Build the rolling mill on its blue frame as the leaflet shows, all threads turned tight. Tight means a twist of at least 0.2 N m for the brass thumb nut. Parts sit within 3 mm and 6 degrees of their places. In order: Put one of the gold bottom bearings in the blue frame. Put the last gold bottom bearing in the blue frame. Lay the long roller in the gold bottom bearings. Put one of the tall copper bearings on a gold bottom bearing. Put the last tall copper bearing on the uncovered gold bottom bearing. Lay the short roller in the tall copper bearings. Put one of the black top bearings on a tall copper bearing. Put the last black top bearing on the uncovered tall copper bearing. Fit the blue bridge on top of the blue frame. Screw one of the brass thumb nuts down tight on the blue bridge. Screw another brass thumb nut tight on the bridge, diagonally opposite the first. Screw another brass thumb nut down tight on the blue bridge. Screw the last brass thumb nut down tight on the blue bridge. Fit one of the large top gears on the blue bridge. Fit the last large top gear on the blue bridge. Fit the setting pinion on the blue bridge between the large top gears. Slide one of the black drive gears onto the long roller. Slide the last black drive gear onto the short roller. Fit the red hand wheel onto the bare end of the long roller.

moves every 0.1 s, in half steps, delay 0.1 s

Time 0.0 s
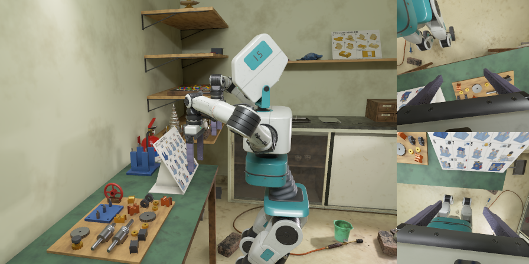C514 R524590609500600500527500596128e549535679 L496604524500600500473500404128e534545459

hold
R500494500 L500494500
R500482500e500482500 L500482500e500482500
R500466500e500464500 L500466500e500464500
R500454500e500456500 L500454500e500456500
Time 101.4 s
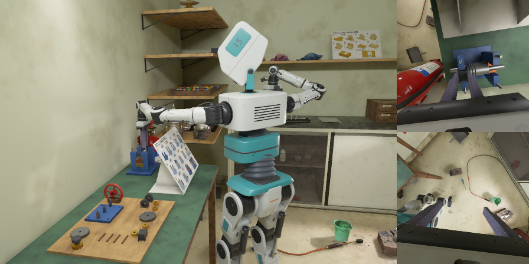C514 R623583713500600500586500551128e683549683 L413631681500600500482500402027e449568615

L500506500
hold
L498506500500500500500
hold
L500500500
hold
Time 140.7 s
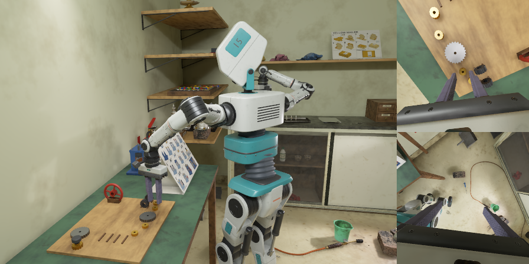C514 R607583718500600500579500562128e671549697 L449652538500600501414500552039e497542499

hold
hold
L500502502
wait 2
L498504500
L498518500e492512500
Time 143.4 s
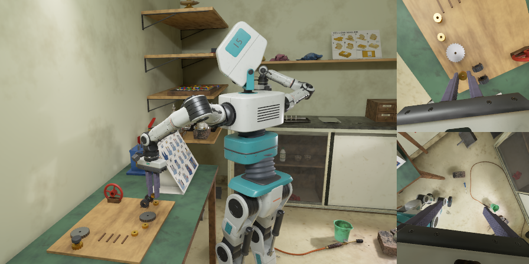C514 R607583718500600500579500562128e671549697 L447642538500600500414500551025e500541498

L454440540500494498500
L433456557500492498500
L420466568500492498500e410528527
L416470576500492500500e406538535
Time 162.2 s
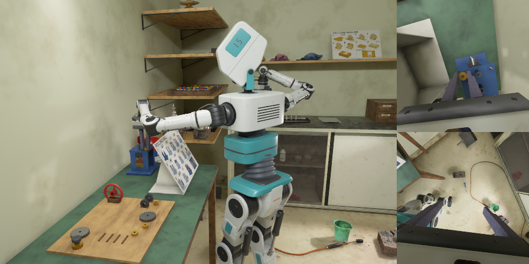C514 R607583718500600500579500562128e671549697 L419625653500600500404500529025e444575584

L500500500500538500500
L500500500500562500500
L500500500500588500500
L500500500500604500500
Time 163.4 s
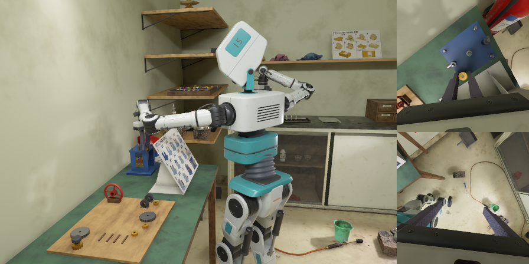C514 R607583718500600500579500562128e671549697 L420625653500600500568500573025e444571583

L500500500500610500500
L500500500500610500500
L500500500500610500500
L500500500500610500500
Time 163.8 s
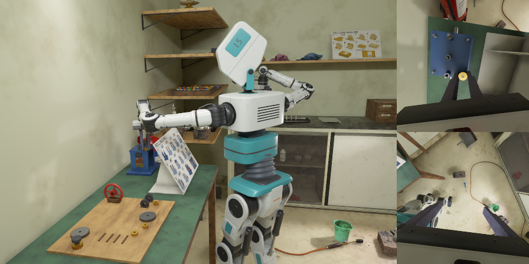C514 R607583718500600500579500562128e671549697 L420625653500600500599500488025e444570583

L498500500500610500500
L498500500500610500500
L498500500500608500500
L498500500500608500500
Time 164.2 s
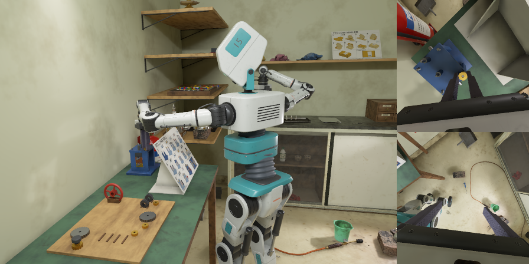C514 R607583718500600500579500562128e671549697 L420625653500600500566500425025e443569583

L498500500500610500500
L498500500500610500500
L498500500500610500500
L498500500500608500500
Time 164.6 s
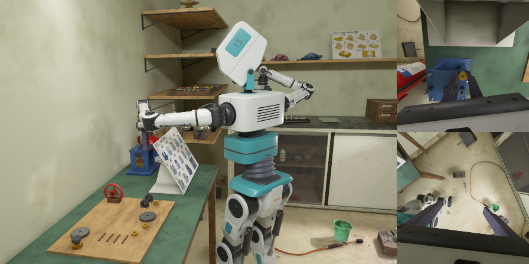C514 R607583718500600500579500562128e671549697 L420625653500600500478500403025e443568582

L498500500500608500500
L498500500500598500500
L498500500500576502500
L498500500500550502511
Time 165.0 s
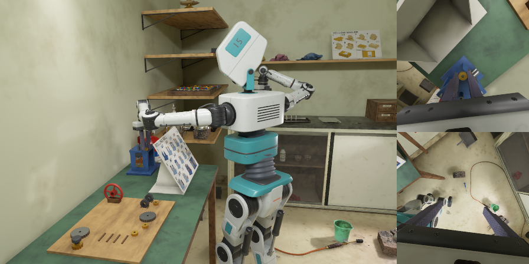C514 R607583718500600500579500562128e671549697 L420626653500600500419500441025e443568583

L498500500500526500500
hold
L498500500500496500500
L498500500500480502500
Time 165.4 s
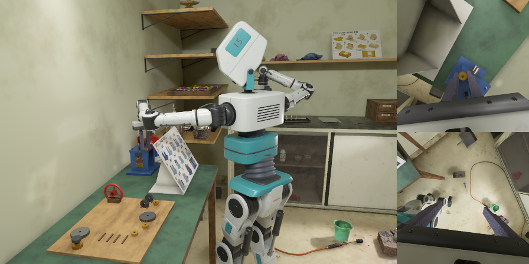C514 R607583718500600500579500562128e671549697 L419626653500600500414500450036e443568583

L502500500500462500500
L502500500500440500500
L500500500500416500500
L500500502500404500500
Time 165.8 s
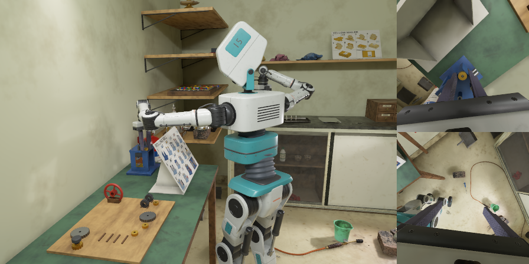C514 R607583718500600500579500562128e671549697 L419625653500600500444500417036e443568582

L500502500500400500500
L502502500500400500500
L500500500500400500500
L500500500500400500500
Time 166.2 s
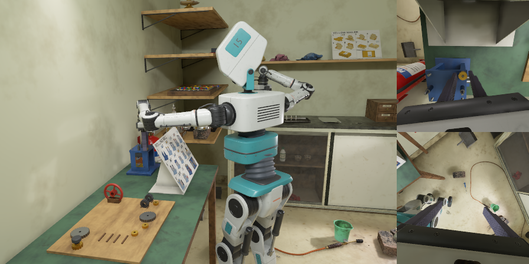C514 R607583718500600500579500562128e671549697 L419626653500600500517500401036e443569583

L500500500500400500500
L500500500500402500500
L500500500500402500500
L502500500500400500500
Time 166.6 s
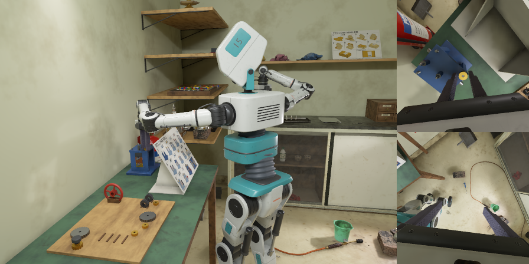C514 R607583718500600500579500562128e671549697 L419626653500600500580500440036e444570583

L500500500500400500500
L500500500500400500500
L500500500500400500500
L500500500500400502500
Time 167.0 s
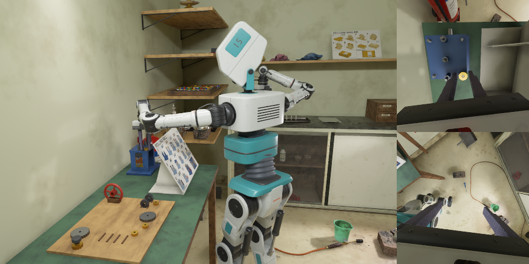C514 R607583718500600500579500562128e671549697 L419626653500600500599500512036e444571583

L500500500500400502500
L500500500500400500500
L500500500500400500500
L500500500500410500500
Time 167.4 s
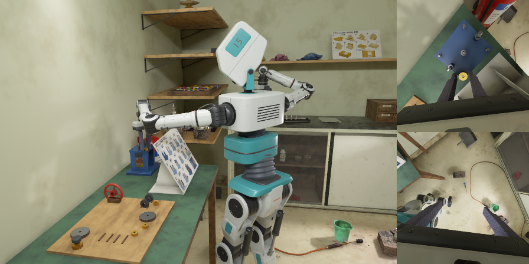C514 R607583718500600500579500562128e671549697 L419626653500600500563500578036e444572584

L500500500500430500500
L500500500500452500464
L500500500500474500500
L500500500500490500500
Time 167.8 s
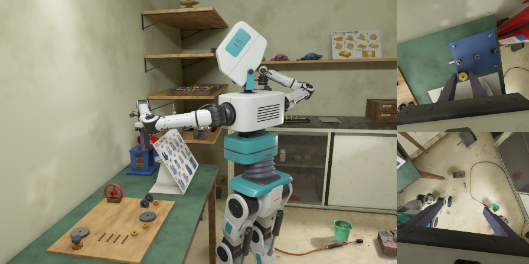C514 R607583718500600500579500562128e671549697 L419626653500600500528500596036e444573584

hold
hold
L500500500
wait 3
L500500500500502500500
L500500500500506500500
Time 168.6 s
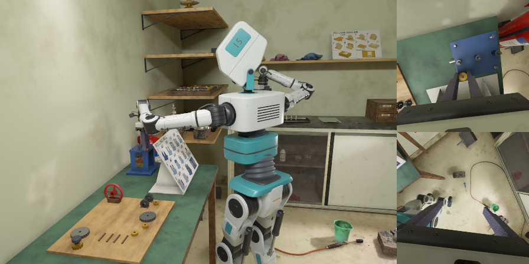C514 R607583718500600500579500562128e671549697 L419626653500600500528500596025e444573584

L500500500500518500500
L500500500500538500500
L500500500500562500500
L500500500500584500500
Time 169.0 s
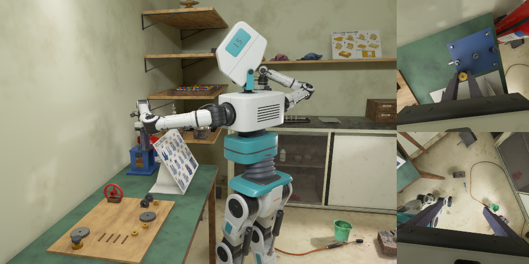C514 R607583718500600500579500562128e671549697 L419626653500600500548500588025e444572584

L500500500500596500500
L500500500500600500500
L500500500500600500500
L500500500500600500500
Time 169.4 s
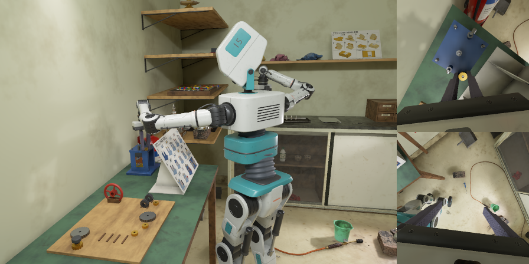C514 R607583718500600500579500562128e671549697 L419626653500600500594500534025e444571583

L500500500500600500500
L500500500500602500500
L498500498500602500500
L498500500500600500500
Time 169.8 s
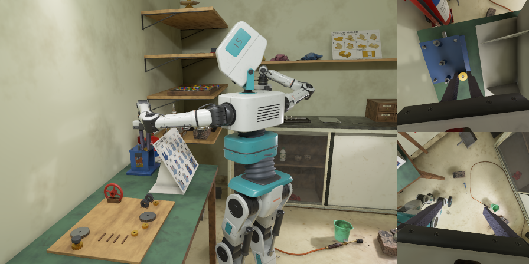C514 R607583718500600500579500562128e671549697 L420626653500600500591500458025e444570583

L498500500500600500500
L498500500500600500500
L498500500500590500500
L498500500500572500500
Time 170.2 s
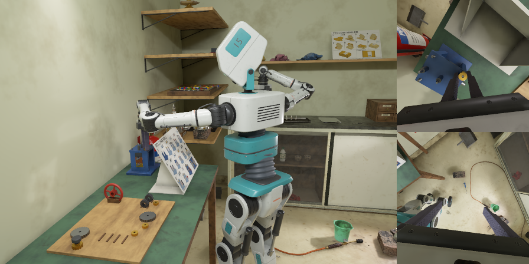C514 R607583718500600500579500562128e671549697 L420626653500600500538500407024e443569583

L498500500500550500500
L500500500500528500500
L500500500500514500500
hold
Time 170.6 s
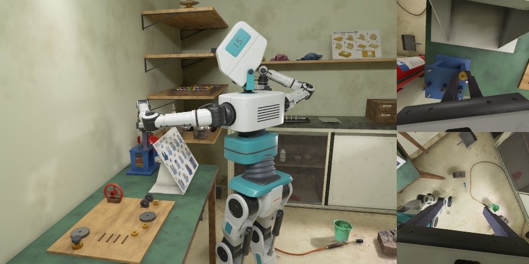C514 R607583718500600500579500562128e671549697 L419626653500600500509500400024e443569583

hold
L500500500500504500512
hold
hold
hold
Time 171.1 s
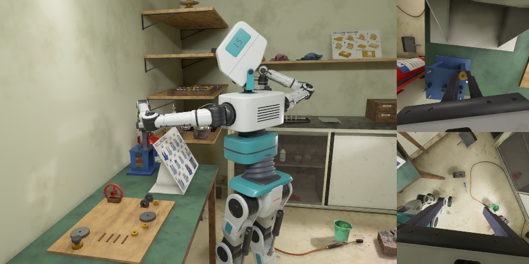C514 R607583718500600500579500562128e671549697 L419626653500600500507500400025e443569583

hold
hold
hold
hold
L500478500
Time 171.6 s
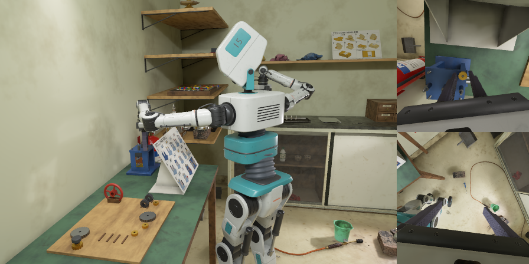C514 R607583718500600500579500562128e671549697 L419626653500600500506500400036e443569583

L498458494500498500500
L496460468500492500500
L491472435500486500500
L485486405500478500500
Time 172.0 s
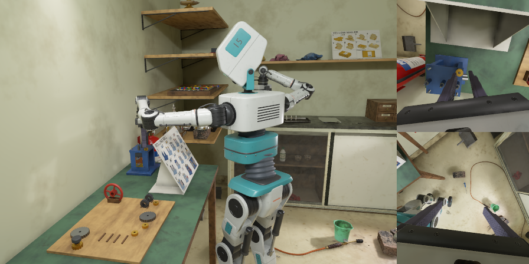C514 R607583719500600500579500562128e671549697 L418618646500600501512501401036e442566576

L482494385500474500500
L484498377500474498500
L487500377500472498500
L491506377498472498500
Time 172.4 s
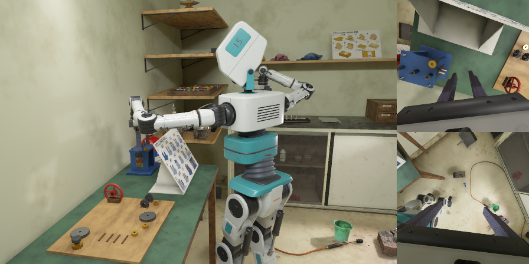C514 R607583718500600500579500562128e671549697 L415617623499600501529501404036e443566558

L496508378498474498503
L502510378500474500500
L506514378500472500500
L510518378498472498500
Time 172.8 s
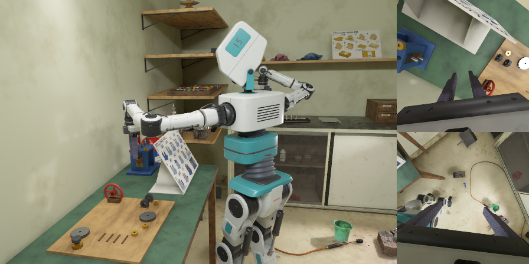C514 R607583718500600500579500562128e671549697 L415620592499600501551501414036e454561528

L512520378498472498500
L516522379498472500500e572478420
L520524381500474500500
L524526383500474500500
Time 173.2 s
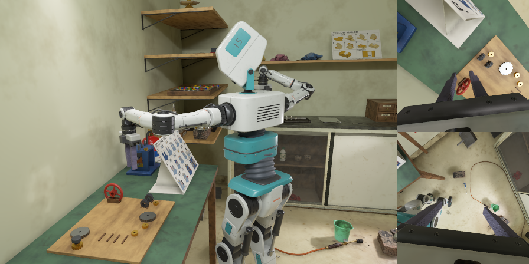C514 R607583718500600500579500562128e671549697 L419625566499600501568501427039e470556510

L530528383498472498500
L536532386498472498503
L542534388500472500500e582484460
L546536392500472500500e580494466
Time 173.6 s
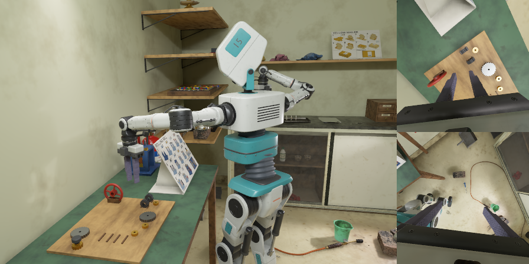C514 R607583718500600500579500562128e671549697 L426632540500600500582500443039e489551500

L548538394500474500500e575494474
L548538394498474500500e573490480
L550536394498474500500e571496484
L547536398498474500500e563504487
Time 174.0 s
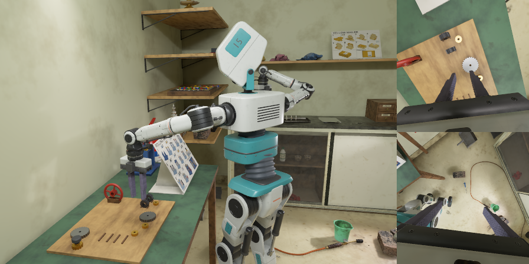C514 R607583718500600500579500562128e671549697 L437640517500600500592501461042e506550495

L541536408500476500500
L527536441500484500500
L511534475
L502526492
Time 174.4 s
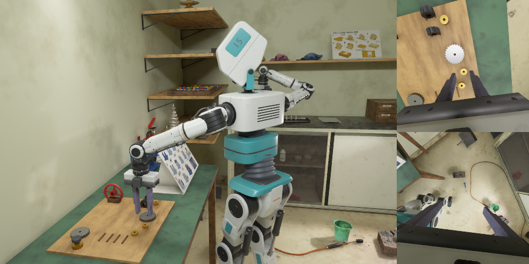C514 R607583718500600500579500562128e671549697 L444647503499600501596501473042e513551494

L500516498
hold
hold
hold
hold
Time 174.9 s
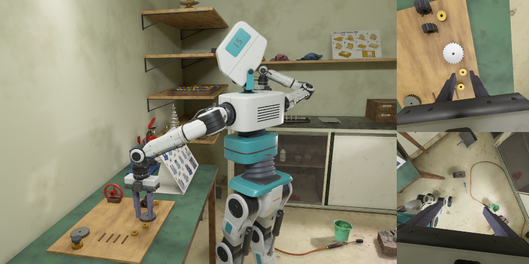C514 R607583718500600500579500562128e671549697 L444650503499600500596501472042e512552494

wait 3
L500522498500498498500
L500542498
L498546500e488522499
L498540498e490522499
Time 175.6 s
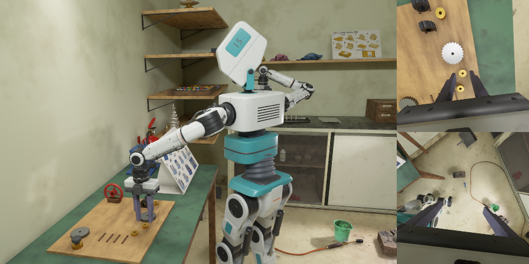C514 R607583718500600500579500562128e671549697 L444656502501600500596500473042e509555494

L500524500
hold
hold
L500498500500500500460
